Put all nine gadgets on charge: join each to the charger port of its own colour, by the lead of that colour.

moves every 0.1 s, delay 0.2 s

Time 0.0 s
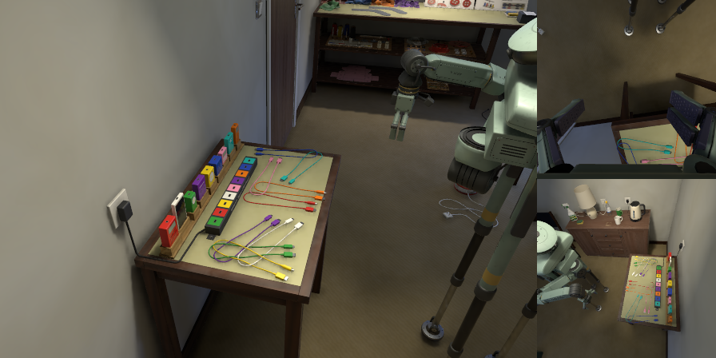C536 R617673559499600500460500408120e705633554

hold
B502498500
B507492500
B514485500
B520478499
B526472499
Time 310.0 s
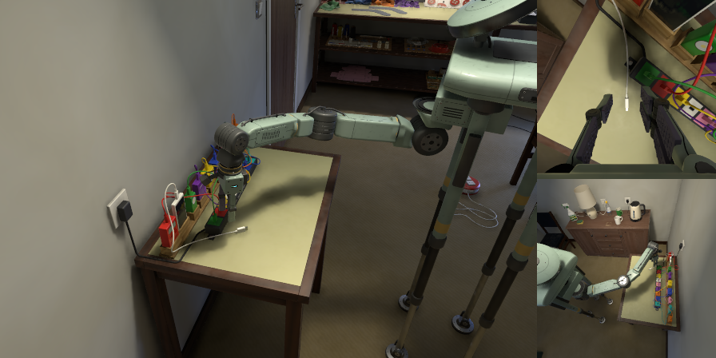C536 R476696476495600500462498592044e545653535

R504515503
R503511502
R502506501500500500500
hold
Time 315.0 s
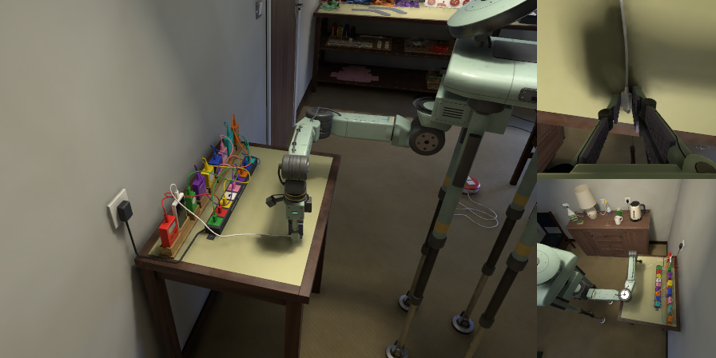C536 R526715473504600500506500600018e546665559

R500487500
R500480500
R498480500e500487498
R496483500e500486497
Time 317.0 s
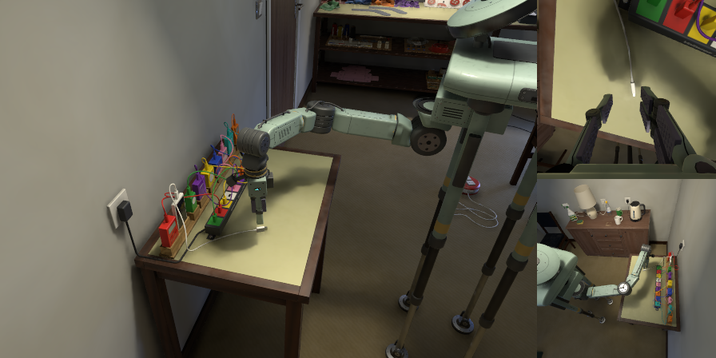C536 R496698478505600501488500599044e545655548

R501511501
hold
R500501500500500501500
hold
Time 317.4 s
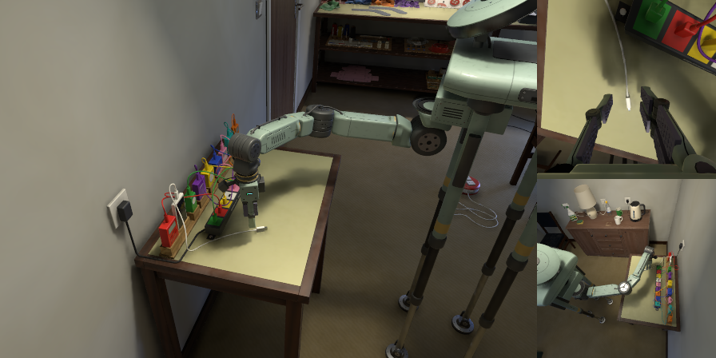C536 R492704479505600501486500599044e545658548

hold
R507505502500495500481
R513511505500490500500
R513514506500489500500
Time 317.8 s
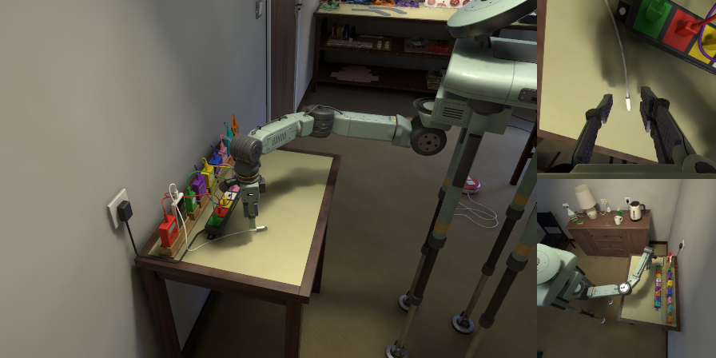C536 R492704479504600501486500599044e545658548

R510515505500490500500
R506514502500494500500
R502512501
R500507503e500500502
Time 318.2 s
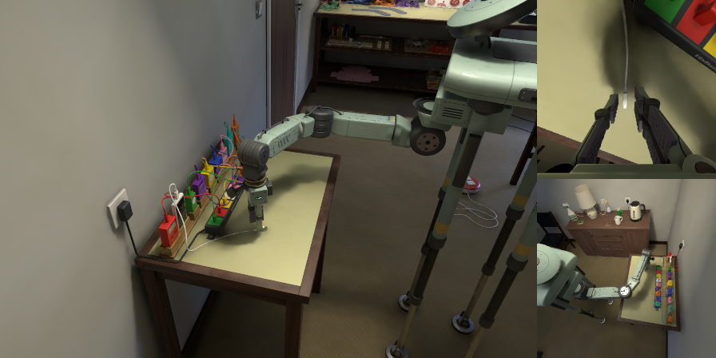C536 R497710481503600501471500596025e545662554

R498502505
R498497507
R498496507
R498498508
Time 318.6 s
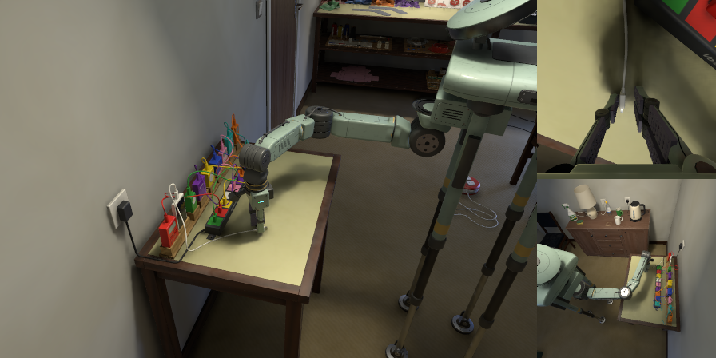C536 R497713482503600501469500595025e545663555

R497500508
R496501508
R495503507
R493503504
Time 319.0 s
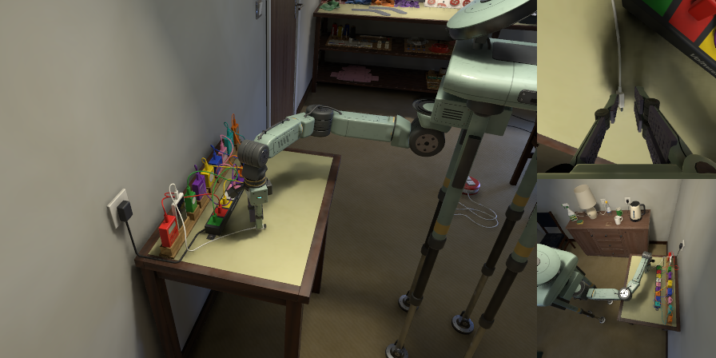C536 R496712486504600501469500595025e546662558

R493502501
R495501499
hold
R500500500
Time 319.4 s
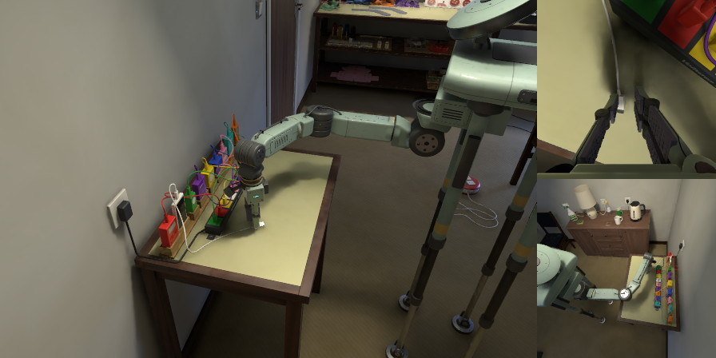C536 R493713488504600501469500595025e546663558

hold
hold
R500501500
R500501499
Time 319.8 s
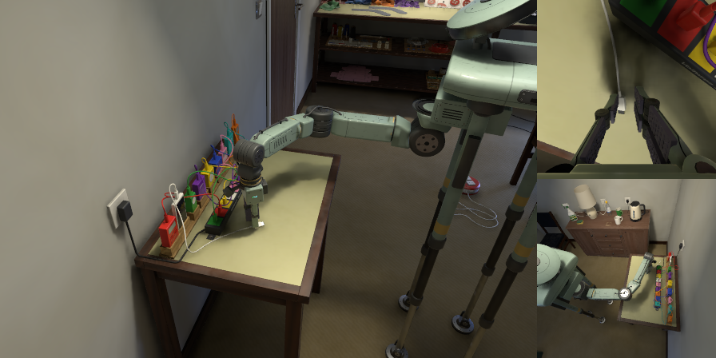C536 R493713487504600501469500595025e546663557

R500501495500499500500
R500501490500498500500
R500505492500498500500
R500509498
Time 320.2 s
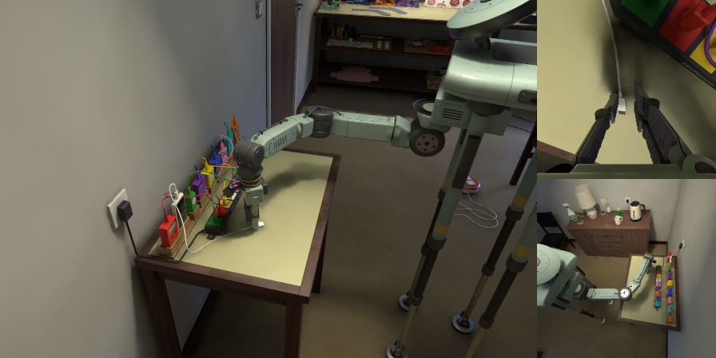C536 R493713487504600501469500595025e546663557

R500508501
hold
R500502500500500499475
hold
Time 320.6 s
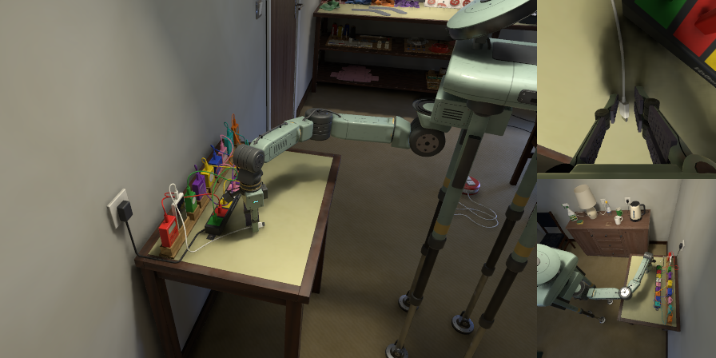C536 R493716485503600501467500594025e545665555

hold
R500502499500500500500
hold
hold
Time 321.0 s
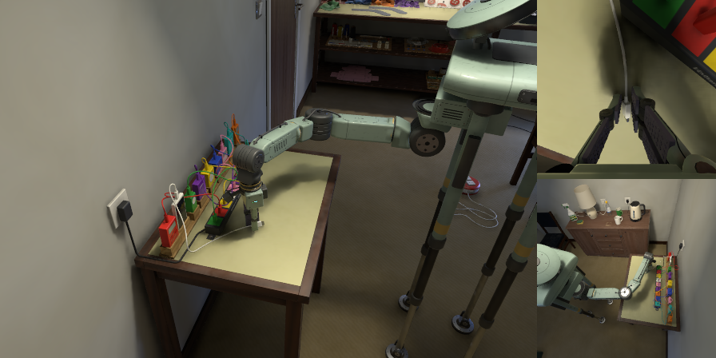C536 R493716485504600502467500594012e545665555

hold
hold
hold
hold
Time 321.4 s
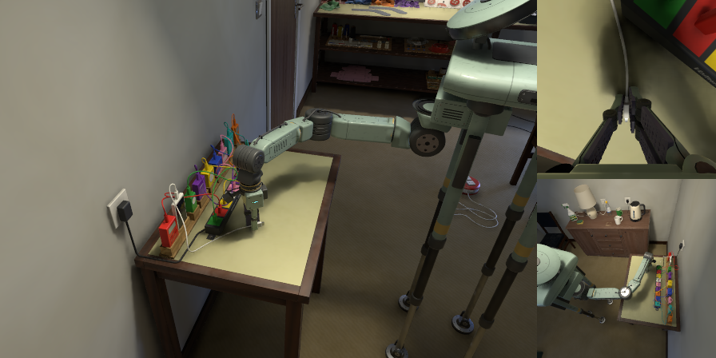C536 R493716485504600502467500594008e545665555

R500490500e499491503
R500479499499500503500
R498474499498500509500
R498477498496501514500
R497478497495501517500
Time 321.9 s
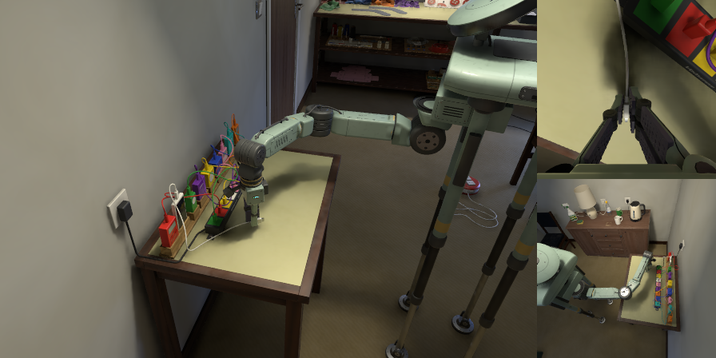C536 R493710484500600501467499594008e545661556

R497479496496501517500
R496480495495501517500
R496482494495501517500e506492517
R496482494495502518500e506491515
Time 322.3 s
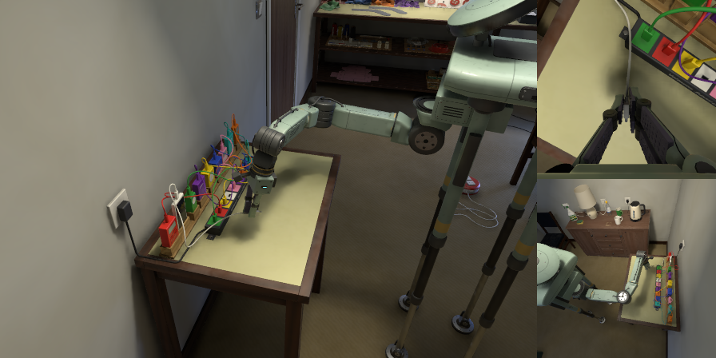C536 R492700483475597494469498595008e548658564

R496482493496502518500
R495483493496501517500
R495483492495501517500
R495484492495501518500
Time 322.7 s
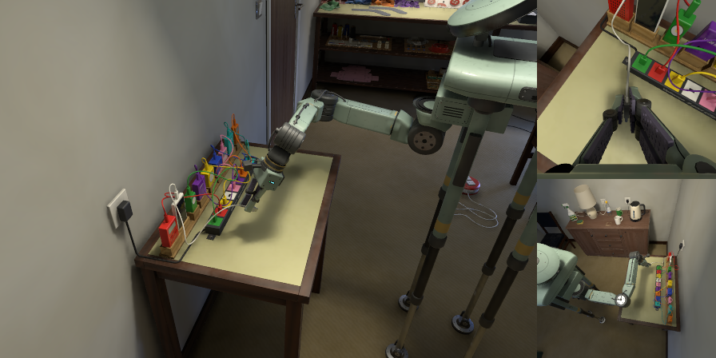C536 R490693480450586488472497596008e550654571

R495485492496501518500
R495485491496501518500
R495485491495501518500
R494484491495501518500
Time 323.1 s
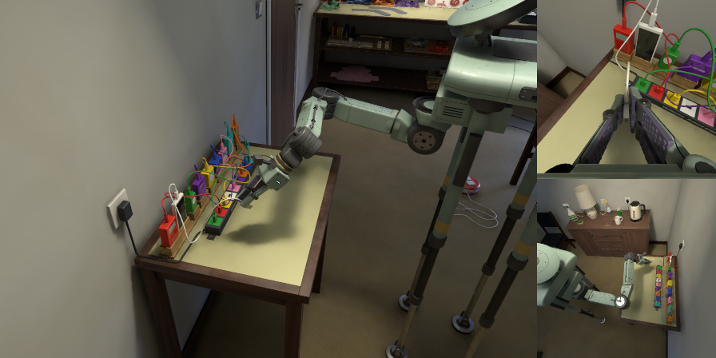C536 R488686476429568483474497597008e551654574

R494484491495501518500
R495484490496501518500
R495484490496501518500
R495483490495501518500
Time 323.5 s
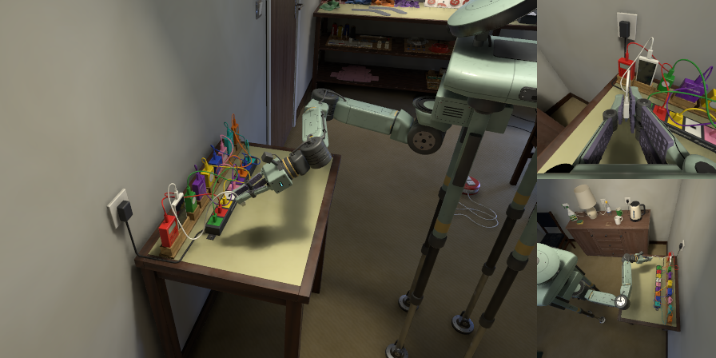C536 R485678472413545480476498597008e551655574

R494483490495501518500
R494483490496502517500
R495483490497502515500
R496485491497501513500
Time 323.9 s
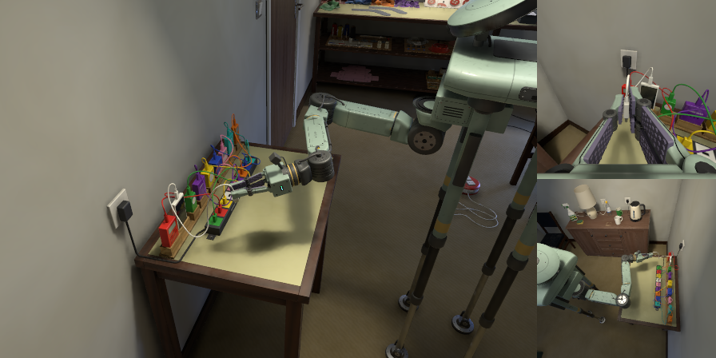C536 R483671468404519479479499598008e550658571

R497488493497500510500
R497489494498500506500
R497491495
R498494496
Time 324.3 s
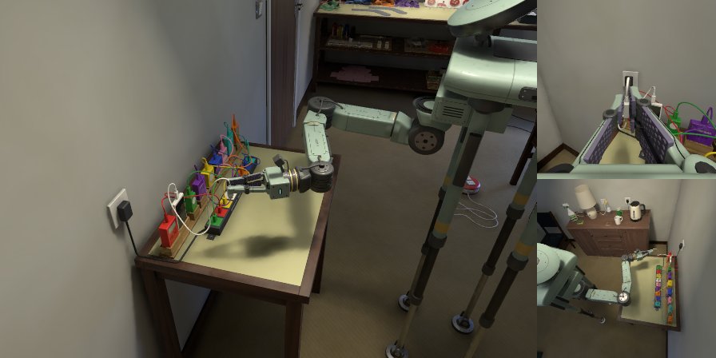C536 R481665464402501480480500598008e548660566

hold
hold
hold
R504507504499500498500e501500503
R508514508498500494500
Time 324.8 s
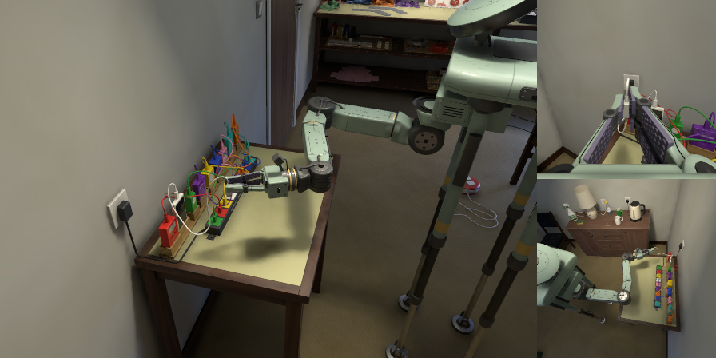C536 R480663463402500480480500598008e547659565

R509516509496500489500
R509516509494500485500
R509516509493501483500
R509515508493501483500
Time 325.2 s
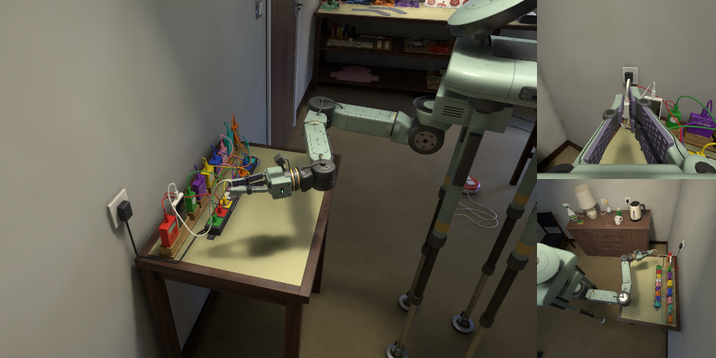C536 R483667465402508480480505598008e548660568

R509515508493500482500
R509514507493500482500
R508513507493500483500
R508513507493500483500
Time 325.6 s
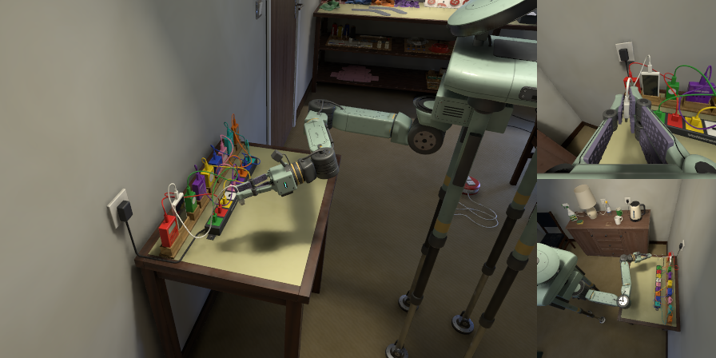C536 R487674469407531479484520597008e550664572

R508513507493500482500
R508513507493501483500
R508513507493501483500
R507514506493500482500
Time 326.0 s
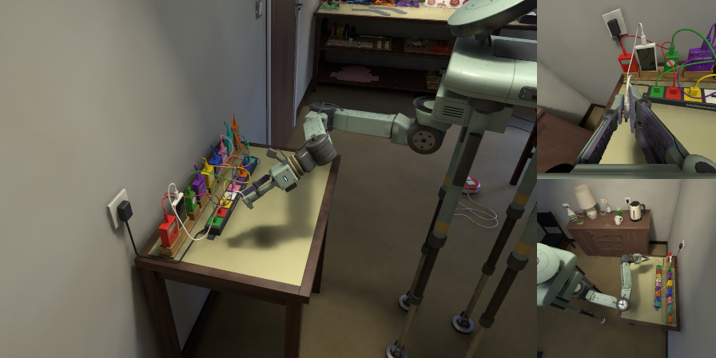C536 R491680472419552474492533594008e551668575

R507514506493500482500
R507514506493501483500
R507515505493500483500
R506515505493500483500
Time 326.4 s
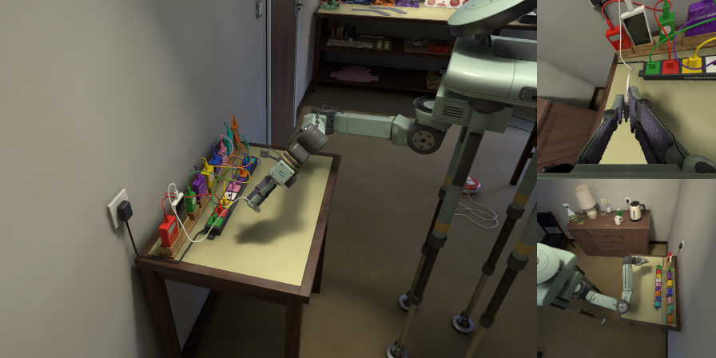C536 R494686475435569468503544590008e552673578

R506516504493500483500
R505516504493500483500
R505518504493501482500e503512501
R505518503493501483500
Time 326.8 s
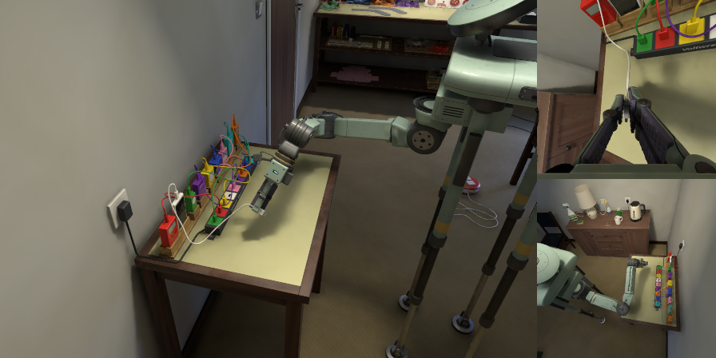C536 R497693477455580461516550585008e554680579

R504519502494500484500
R503522502495500486500
R502526502497500492500
R501527501499500498500
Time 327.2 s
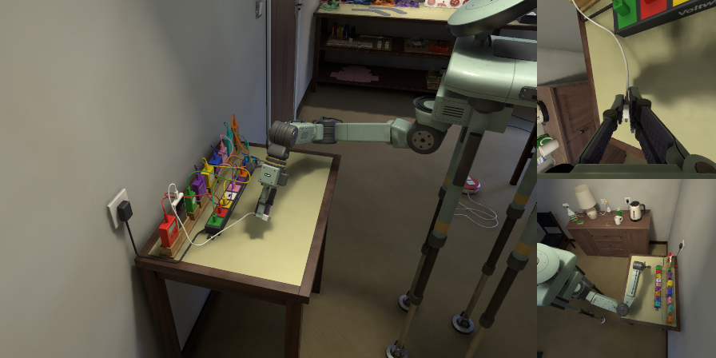C536 R499701479476585453530552580008e555686579

R501522501
R500514500500500500500
R500507500
hold
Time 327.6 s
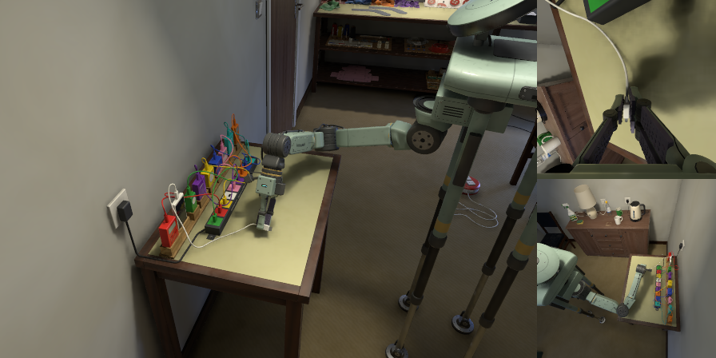C536 R500712479483585450534552578008e557693579

hold
hold
R500500500500500500511
hold
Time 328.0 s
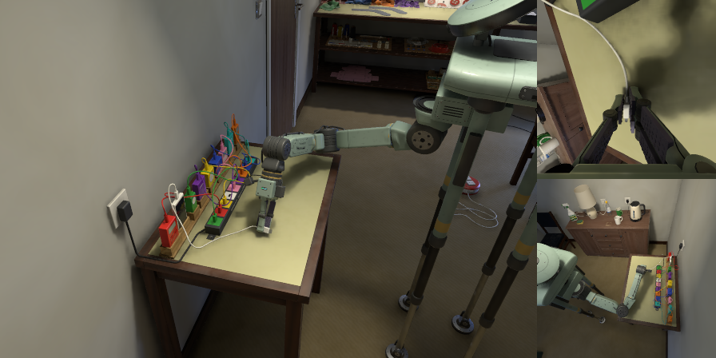C536 R500713479483585450534552578008e558694579

hold
hold
R501496502501500499500
R502489506503500499500
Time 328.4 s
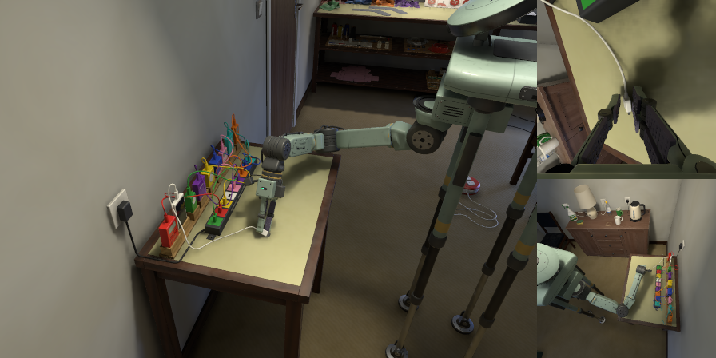C536 R500713479483585450534552578019e558694579

R501486506507500497500
R500488503512500494500
R498491500515500493525e481463479
R497493498516500493500
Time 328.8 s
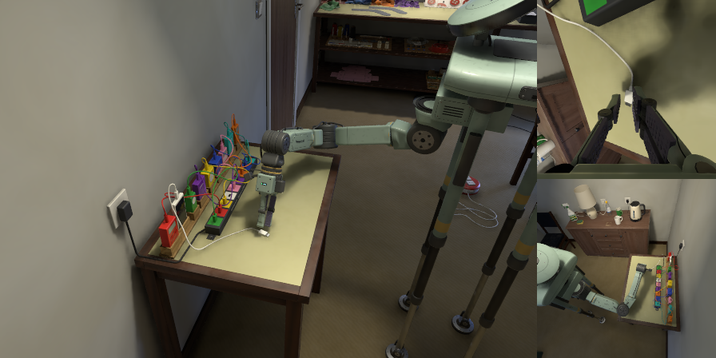C536 R500709481486589457536545582019e556690578

R496494497516500493500
R496495496516500493500
R496496496514501494500
R497497496512500495500e493477473
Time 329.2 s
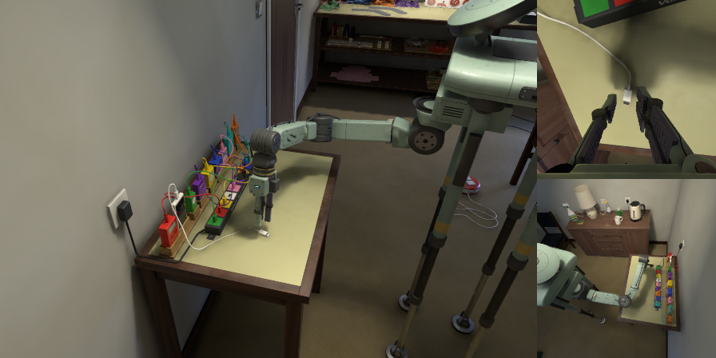C536 R499706480496598480539520590036e548675566

R498497497508500496500e495480481
R498497498506500498500
R498499499503500499500
Re500492499
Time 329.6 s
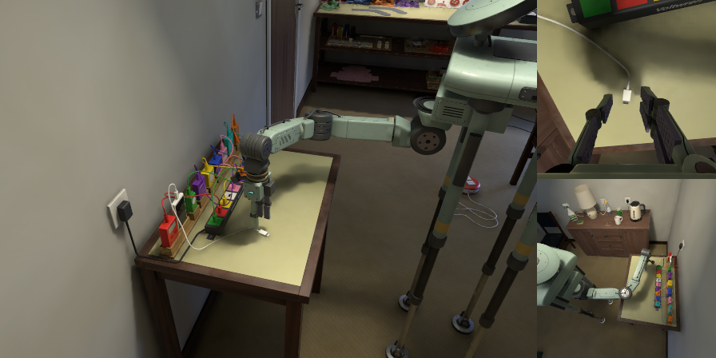C536 R498704479503600496540502592044e545665554

hold
hold
hold
hold
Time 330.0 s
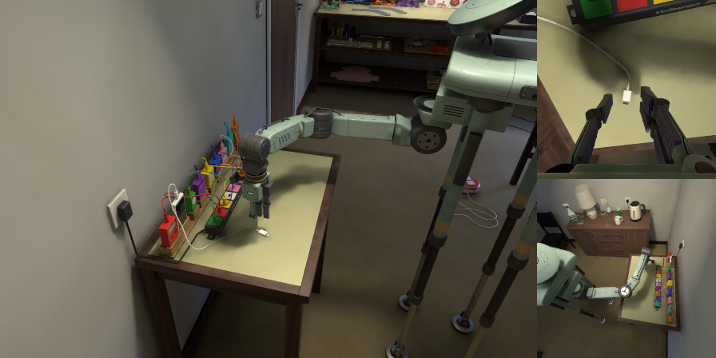C536 R498704479504600498540500592044e545662553

R500508501500505500482
R501517502500509500500
R500522502500510500500
R500520502500508500500
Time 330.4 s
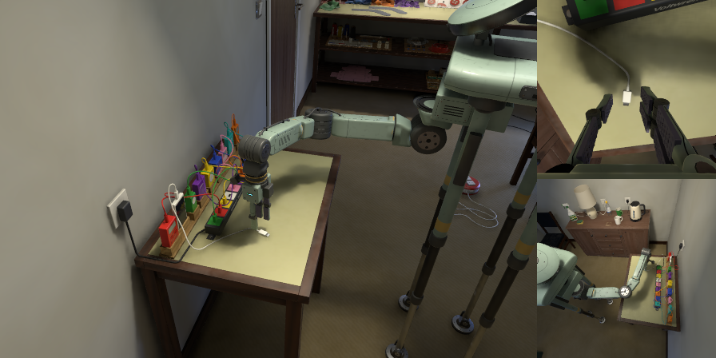C536 R498707479504600498545500590042e545663553

R500517501500504500500
R500513500
R500507500
hold
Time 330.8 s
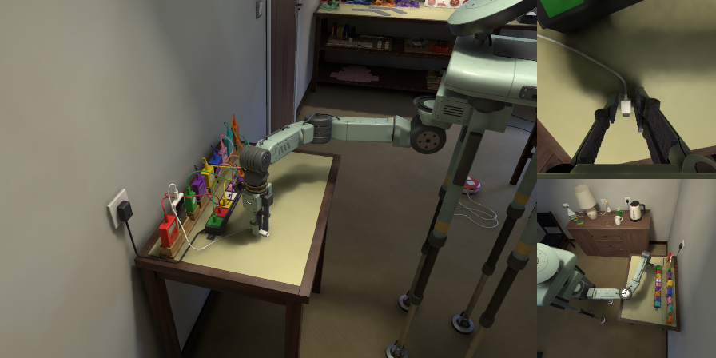C536 R498715480503600498553500585026e545668555

R500503500
R500503500500500500474
hold
hold
hold
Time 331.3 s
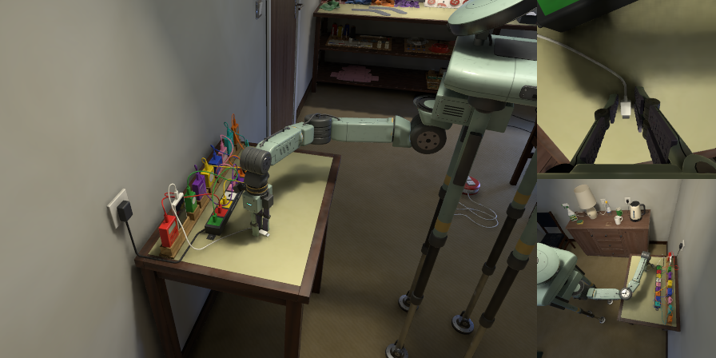C536 R498716480503600498553500585025e545669555

hold
hold
hold
hold
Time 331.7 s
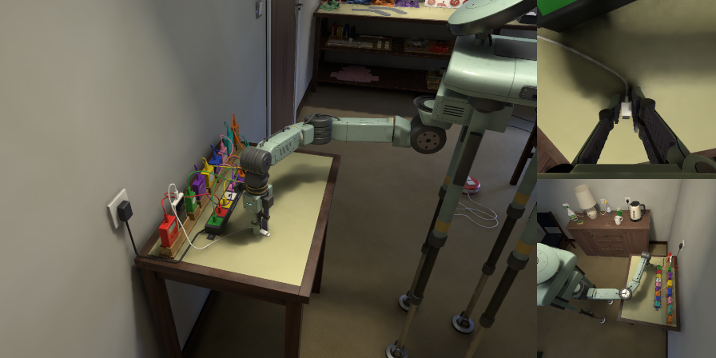C536 R498716480503600498553500585016e545669555

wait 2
R499493499501500502500
R499484500502499505500
R500478502504498510500
R500476505507497515500e502479509
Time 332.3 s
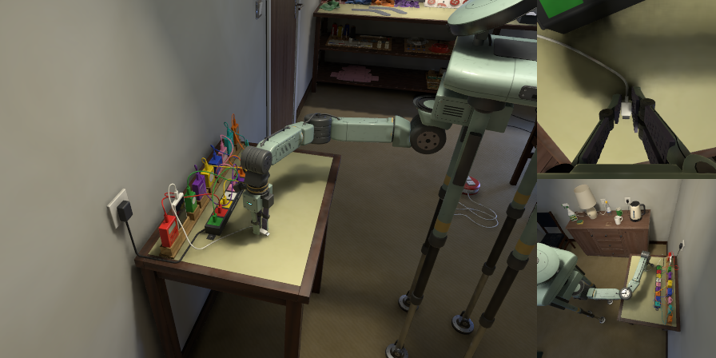C536 R497714480501600499553500585016e545668555

R500478507508497517500e503476511
R500480509508497516500
R501481511508497516500
R501484513508497517500
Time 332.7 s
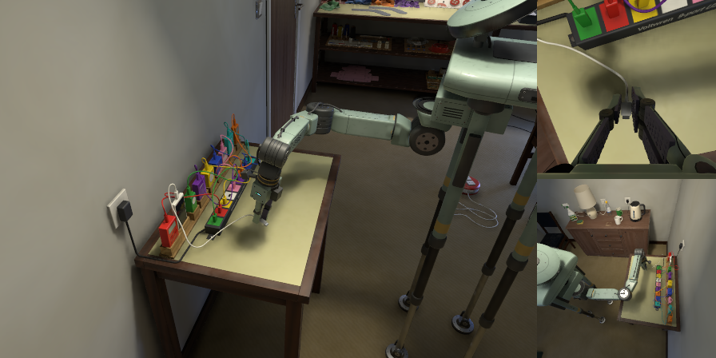C536 R497704482478597508549504587016e546660558

R501485514508497517500
R502486514508497516500
R502487514508497517500
R502488514508497517500
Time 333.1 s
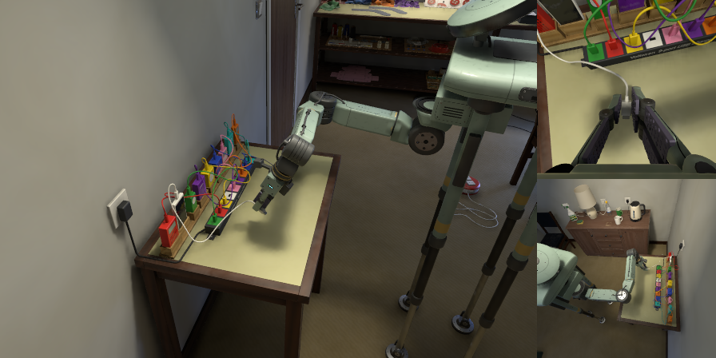C536 R498697488453587517543506590016e548653564

R501488515508497516500
R501487514508497516500
R502487515508497517500e507483509
R502487514508497517500e507483508
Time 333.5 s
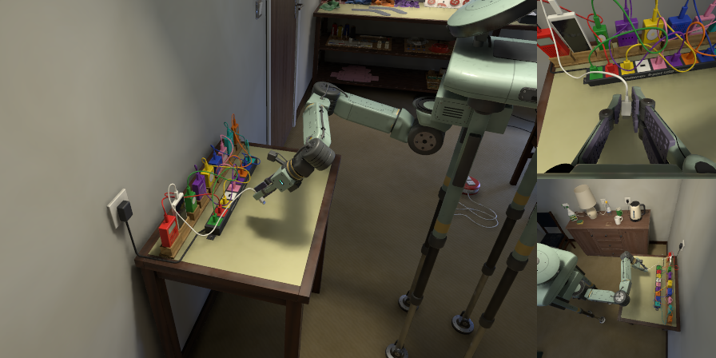C536 R498691494432569523537505593016e550647569

R502487515508497517500e507485508
R501487515507497516500e507487507
R499488516508497517500e507487507
R497491517508497517500e507489506
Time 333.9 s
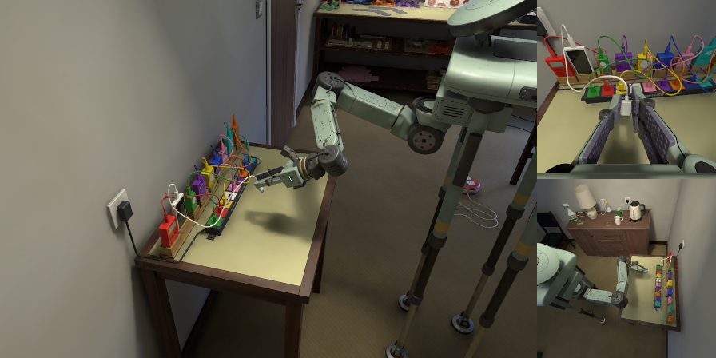C536 R499685501415546526531504595016e554640573

R492496517507498516500
R487502514507498515500
R487507509507497513500
R489508505505498511500
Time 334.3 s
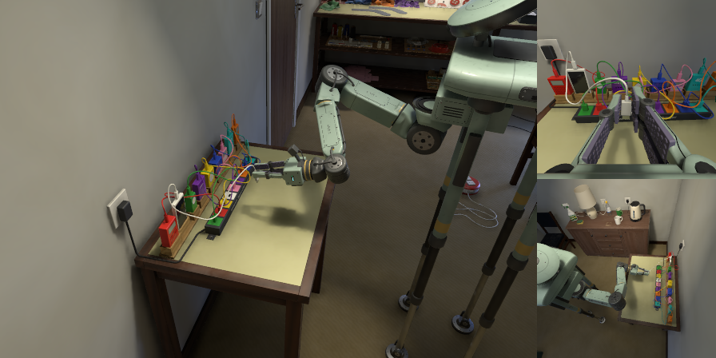C536 R496682508406520526526501596016e556636576

R490507504503499507500
R492506502501499504500
R496504501
hold
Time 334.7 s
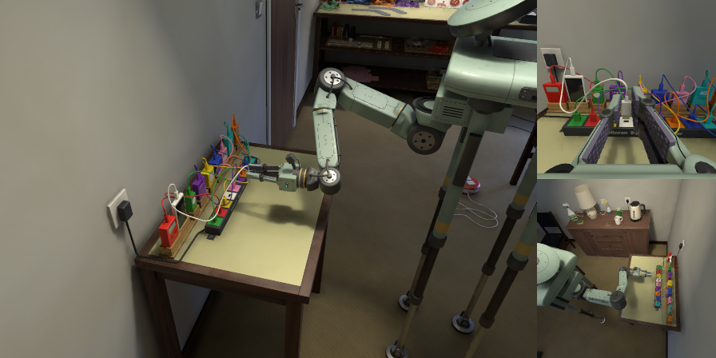C536 R491685510403505524524498597016e555638574

hold
hold
R495513502
R489526503
R482532505e493518496
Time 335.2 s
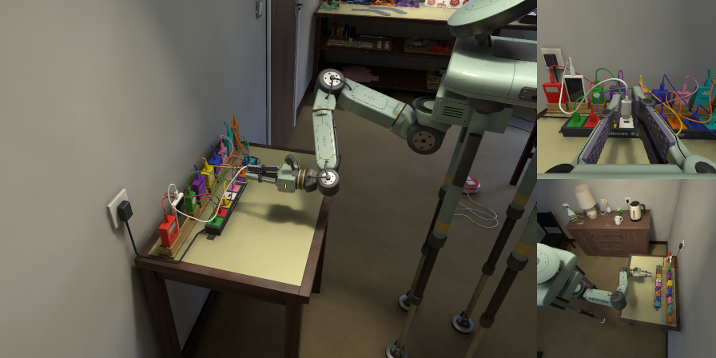C536 R491686510403504523523498597016e555639574

R478531507e494517496
R475521507
R475507507
R480501506
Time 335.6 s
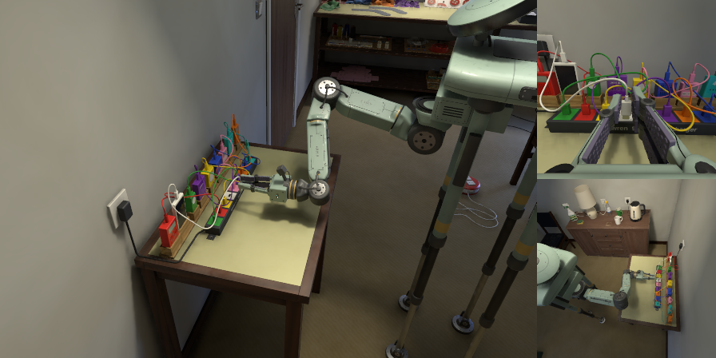C536 R483699512403504524524498597016e552646573

R487499504
R494499502
hold
hold
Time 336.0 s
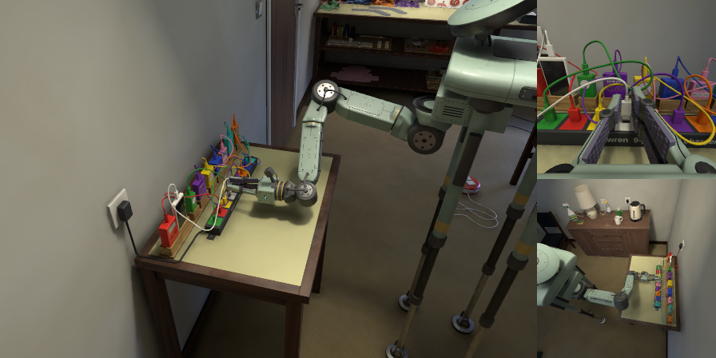C536 R475701515403504523523498597016e552648573

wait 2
R500503500
R500506500
R500507500
R500506500
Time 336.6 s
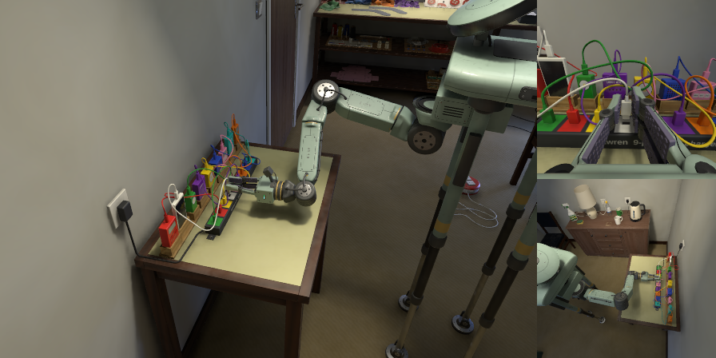C536 R474701515403504523523498597016e552648573

R500506500
R500506500
R500507500
R500508500
